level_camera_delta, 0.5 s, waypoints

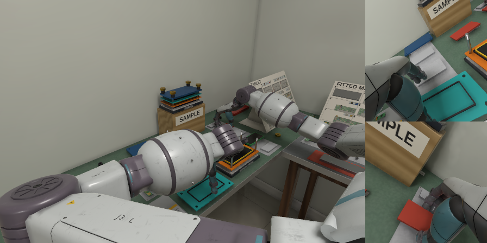R 225 592 1133, 0 100 0, -66 0 75, 51, tips 22 22 153, 34 93 154, 9 93 154. L 50 550 635, 0 100 1, 66 1 -75, 118, tips 22 11 153, 34 -126 155, 9 -127 155. Base. Camera 1466, -1 44 90, 100 3 0

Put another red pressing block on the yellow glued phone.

R499483498500500500484t501518497i499491499m500490498 L500500500500500500501t500500501i500500500m500500500 B500500500
